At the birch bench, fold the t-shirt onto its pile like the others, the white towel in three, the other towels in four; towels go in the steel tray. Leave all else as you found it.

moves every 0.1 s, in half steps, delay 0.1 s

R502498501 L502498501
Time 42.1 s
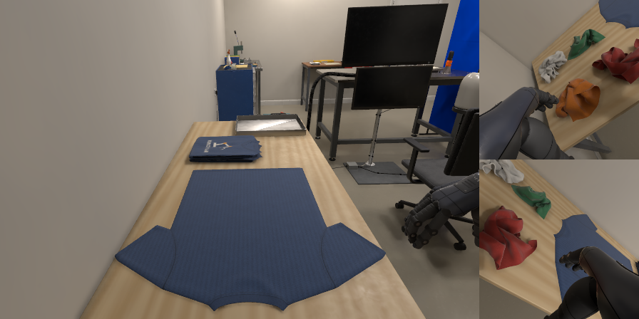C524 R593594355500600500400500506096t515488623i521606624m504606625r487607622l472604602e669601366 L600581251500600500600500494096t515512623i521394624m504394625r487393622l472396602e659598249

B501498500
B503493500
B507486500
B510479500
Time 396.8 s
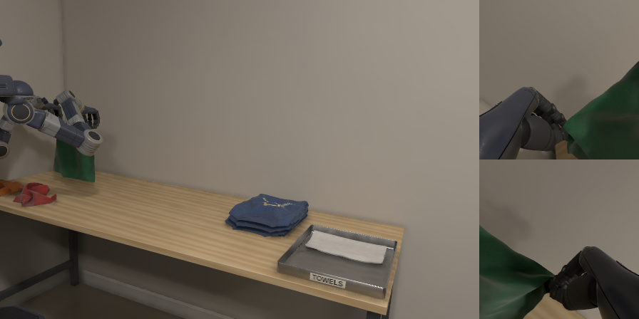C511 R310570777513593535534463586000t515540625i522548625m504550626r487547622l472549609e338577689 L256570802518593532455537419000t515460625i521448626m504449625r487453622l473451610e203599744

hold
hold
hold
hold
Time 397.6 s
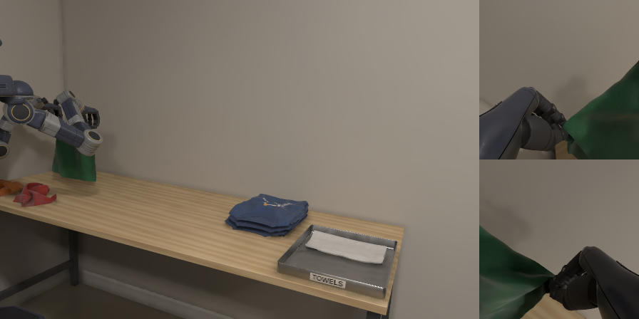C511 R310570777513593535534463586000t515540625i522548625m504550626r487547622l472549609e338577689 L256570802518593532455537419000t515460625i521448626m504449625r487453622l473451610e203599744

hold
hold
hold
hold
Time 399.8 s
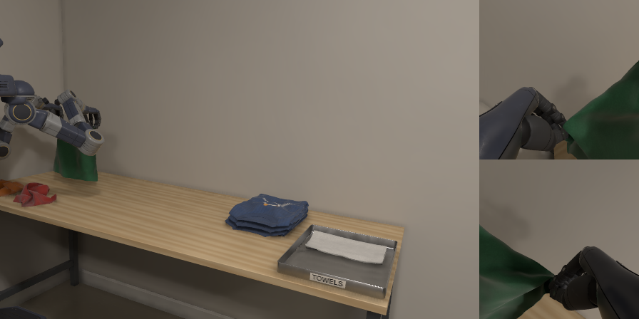C511 R314570775514593534534463586000t515540625i522548625m504550626r487547622l472549609e344577687 L261570800519593532455537419000t515460625i521448626m504449625r487453622l473451610e209599742

B501459499
B501452499
B502447499
B502442500
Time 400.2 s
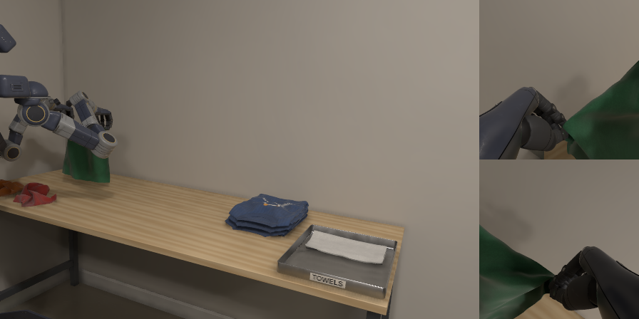C511 R334570766514593535534462586000t515540625i522548625m504550626r487547622l472549609e363577678 L281570792519593532455537419000t515460625i521448626m504449625r487453622l473451610e228599734

B502438500
B501436500
B501435499
B502434499
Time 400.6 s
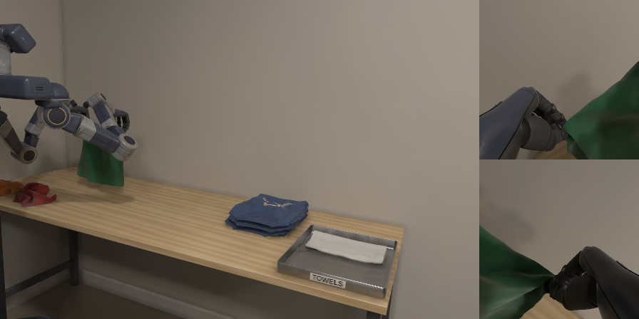C511 R360570755514593535534462586000t515540625i522548625m504550626r487547622l472549609e388577667 L307570781518593532455537419000t515460625i521448626m504449625r487453622l473451610e253599723

B502435499
B502438500
B502442500
B501447499
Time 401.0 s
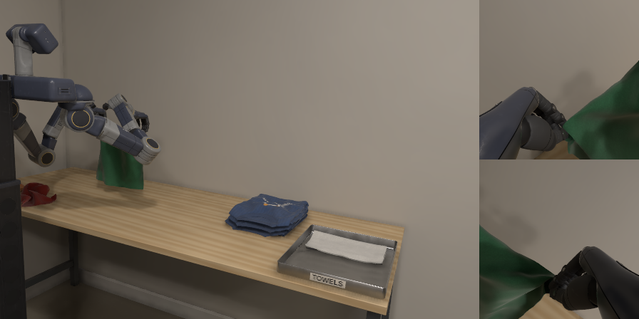C511 R386570744514593535534462586000t515540625i522548625m504550626r487547622l472549609e414577656 L333570770518593532454537419000t515460625i521448626m504449625r487453622l473451610e279599712

B501453499
B501460500
B501467500
B501475500
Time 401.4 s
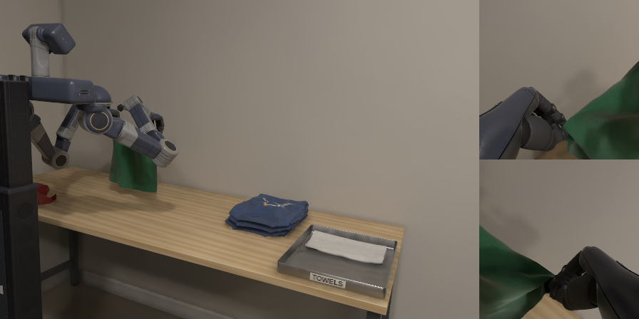C511 R403570736514593535534462586000t515540625i522548625m504550626r487547622l472549609e430577649 L350570762518593532454537419000t515460625i521448626m504449625r487453622l473451610e295599705

B501484500
B500493500
hold
hold
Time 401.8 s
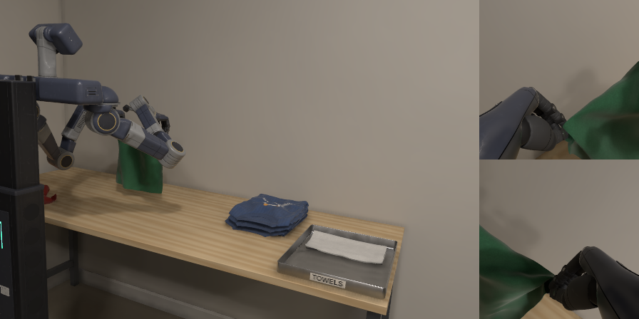C511 R407570735514593535534462586000t515540625i522548625m504550626r487547622l472549609e434577647 L354570761518593532454537419000t515460625i521448626m504449625r487453622l473451610e299599703

hold
hold
hold
hold
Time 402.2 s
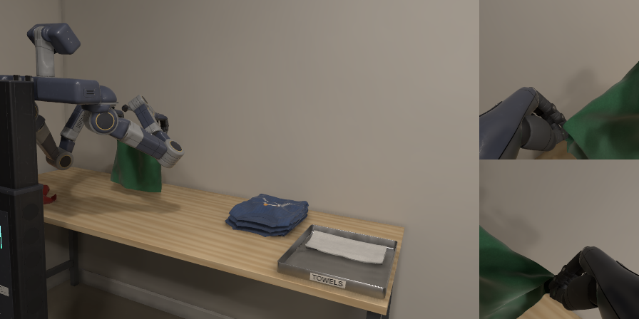C511 R406570735514593535534462586000t515540625i522548625m504550626r487547622l472549609e434577647 L353570761518593532454537419000t515460625i521448626m504449625r487453622l473451610e299599703

hold
hold
hold
hold
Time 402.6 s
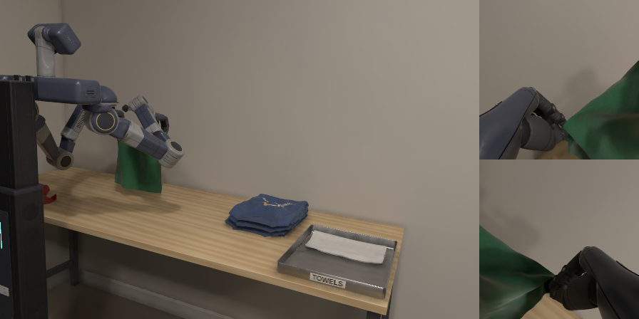C511 R406570735514593535534462586000t515540625i522548625m504550626r487547622l472549609e434577647 L353570761519593532454537419000t515460625i521448626m504449625r487453622l473451610e299599703

R510502514 L504502516
R523504529 L509506534
R525506535 L509506540
R525506535 L509506540
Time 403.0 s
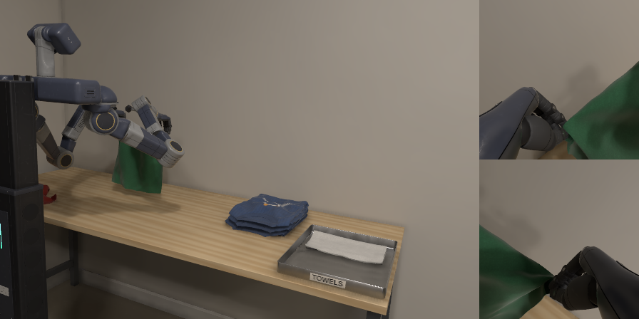C511 R410571740514593535535463586000t515540625i522548625m504550626r487547622l472549609e434577648 L355571767518593532454537419000t515460625i521448626m504449625r487453622l473451610e300598704

R523504533 L509506540
R521504529500498500500 L509504536502498500500
R515502518 L505502520
hold
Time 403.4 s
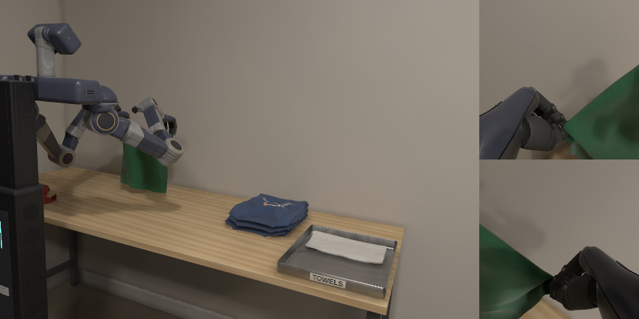C511 R415572747513593534534463587000t515540625i522548625m504550626r487547622l472549609e434576649 L357572774518593532455537419000t515460625i521448626m504449625r487453622l473451610e300596706

hold
hold
R498498498
hold
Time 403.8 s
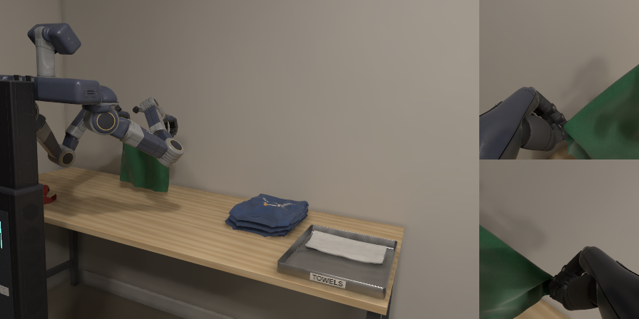C511 R415572747513593535534463587000t515540625i522548625m504550626r487547622l472549609e434576649 L357572774518593533455537419000t515460625i521448626m504449625r487453622l473451610e300596706

hold
hold
hold
hold
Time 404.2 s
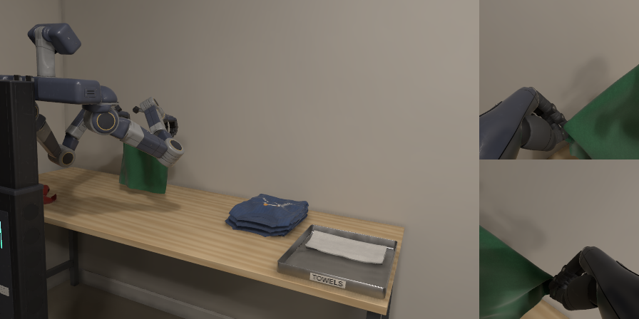C511 R415572747513593535534463587000t515540625i522548625m504550626r487547622l472549609e434576649 L357572774518593533455537419000t515460625i521448626m504449625r487453622l473451610e300596706

hold
hold
R509502518e502490506 L509502518
R519506537 L519506537
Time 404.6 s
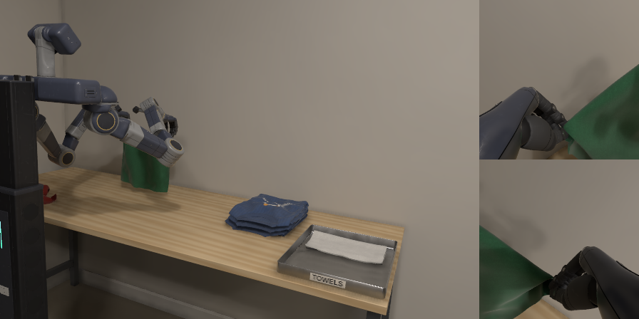C511 R416572748513593535534463586000t515540625i522548625m504550626r487547622l472549609e434575649 L358572776518593533455537419000t515460625i521448626m504449625r487453622l473451610e300596706

R523510545 L523508547500502498500
R521510545502500498500 L523510545
R517510537502502498500 L519510537
R513512528 L513512528
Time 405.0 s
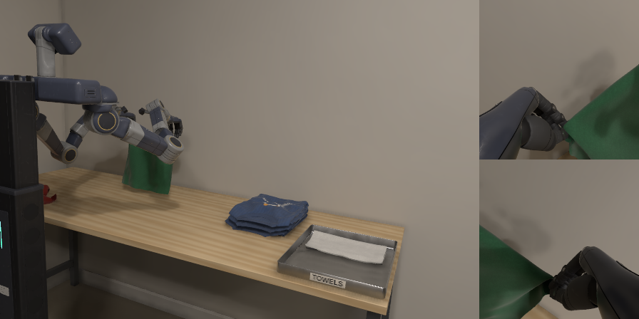C511 R421575759514593535534463586000t515540625i522548625m504550626r487547622l472549609e432574653 L363575786519593532454537419000t515460625i521448626m504449625r487453622l473451610e302592709

R506518514500500500500 L506518514500500500500
R500524502 L502524502
R494528490498500502500 L494528490498500502500
R489528478e502514486 L487528478
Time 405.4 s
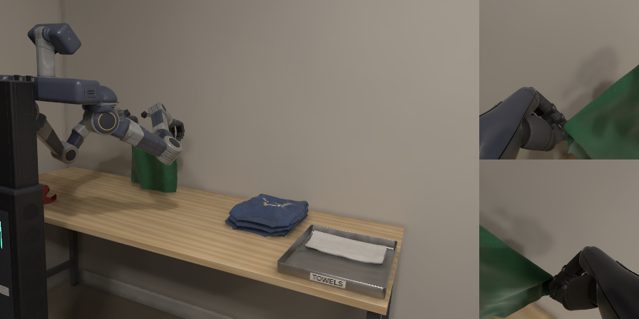C511 R421580760513593534534464587000t515540625i522548625m504550626r487547622l472549609e431576653 L364580787518593531454536419000t515460625i521448626m504449625r487453622l473451610e302594708

R483528465496500500500 L481526465498500502500
R477526453496500500500 L477526453496500502500
R472526445494500502500 L474528445494500502500
R472528443494500502500 L472528443494500502500
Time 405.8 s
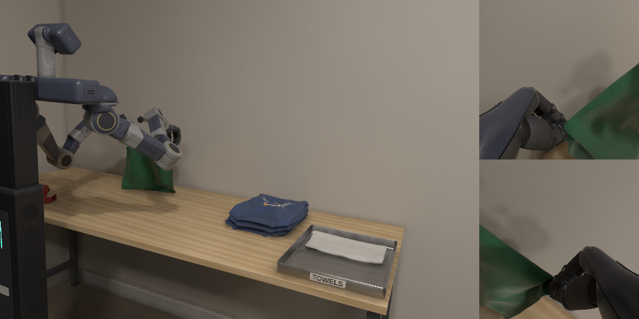C511 R417586751513594531534466588000t515540625i522548625m504550626r487547622l472549609e432581647 L359587778517594529454533418000t515460625i521448626m504449625r487453622l473451610e299601701

R472532443494500502500 L472530443494500504500
R472534441494500502500e497528468 L470532443494500504500
R472534441492500504500e497526466 L470534441494500504500
R470534441492500504500e493528466 L470534439494500504500
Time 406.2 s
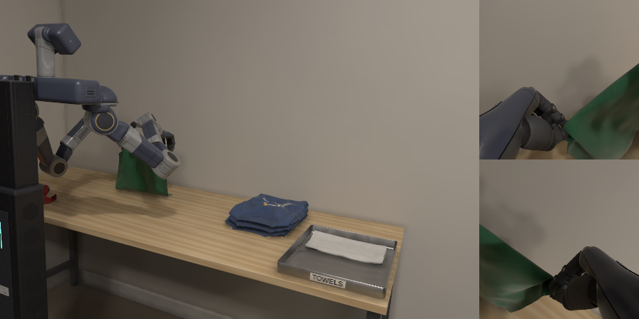C511 R411594738511596527535471589000t515540625i522548625m504550626r487547622l472549609e431588639 L353594765514596525453529417000t515460625i521448626m504449625r487453622l473451610e294608692

R470536441492500502500e489528466 L470536439492500504500
R470536439492500502500 L470536441492500504500
R470534441492500502500 L470534443492500504500
R470530443492500502500 L470530443494500504500
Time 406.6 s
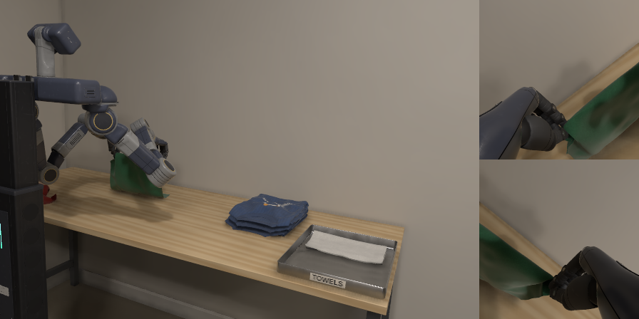C511 R405602725509597522536476590000t515540625i522548625m504550626r487547622l472549609e427596631 L347602752512597520452523415000t515460625i521448626m504449625r487453622l473451610e290613681

R472528443492500502500 L472528443494500504500
R472528443494500502500e483524463 L472528443494500504500
R472528445494500502500e483522461 L472528443494502502500
R472528445492500502500e479522461 L472528445494500502500
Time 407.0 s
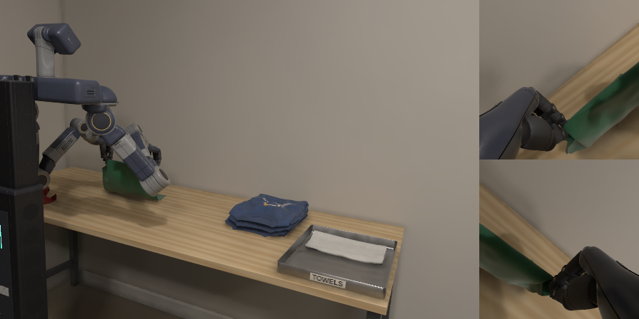C511 R399608712507598518536481591000t515540625i522548625m504550626r487547622l472549609e423602622 L341608739510598516452519415000t515460625i521448626m504449625r487453622l473451610e285617668

R472528443492500502500e475522457 L472526445494500504500
R474526447494500502500e477520459 L474524449494500504500
R483516467 L483516467
hold
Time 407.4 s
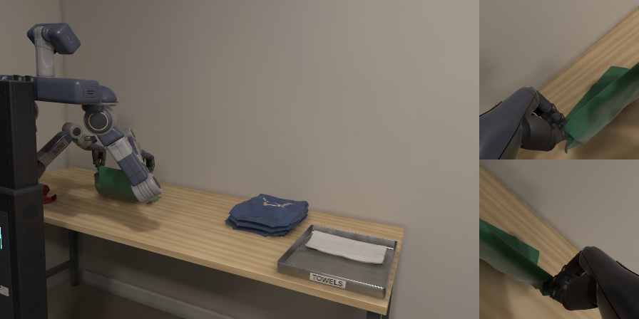C511 R394613702506599514536485592000t515540625i522548625m504550626r487547622l472549609e418606613 L336613729507599513451515414000t515460625i521448626m504449625r487453622l473451610e281618657

hold
R500500502498500500500
hold
hold
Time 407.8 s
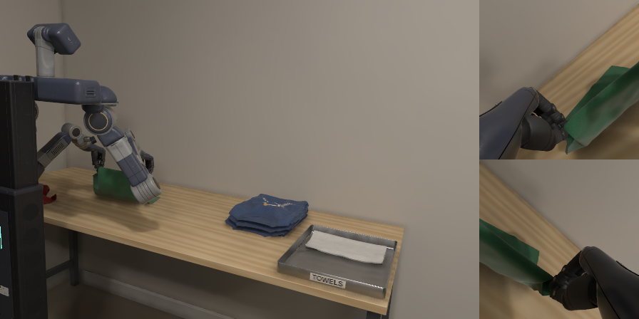C511 R394614702506599513536486592000t515540625i522548625m504550626r487547622l472549609e418606614 L336614730507599512451514414000t515460625i521448626m504449625r487453622l473451610e281618657

hold
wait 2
L498500498
hold
hold
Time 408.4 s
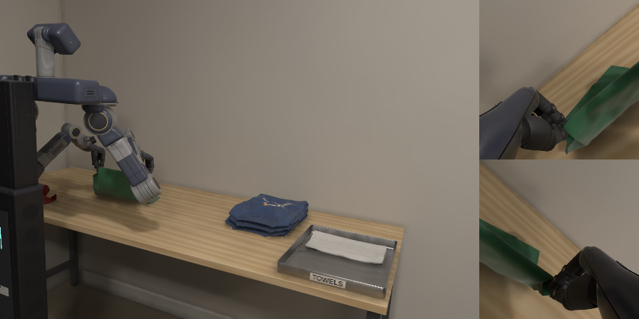C511 R394614702506599513536486592000t515540625i522548625m504550626r487547622l472549609e418606614 L336614729507599513451514414000t515460625i521448626m504449625r487453622l473451610e281618657

hold
R491516478498500502500 L491516480498500502500
R483534461 L483534463496500502500
R479540453498500502500e492500440 L481540453
R479540453 L479540455498500502500
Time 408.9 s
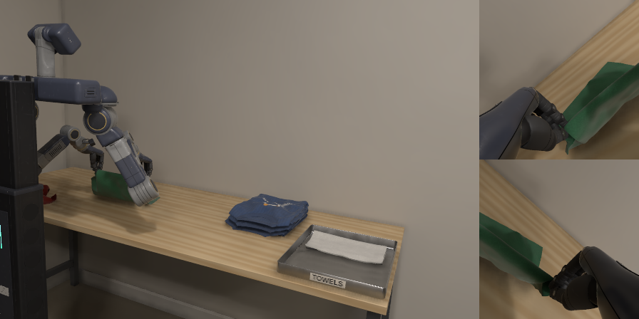C511 R392619697505599512536487592000t515540625i522548625m504550626r487547622l472549609e416607605 L334618724506599511451512414000t515460625i521448626m504449625r487453622l473451610e277617646

R483542457496500502500 L481542459496500502500
R483542461 L483542463496500502500
R483542465496498500500 L483542465
R483542467 L483542467
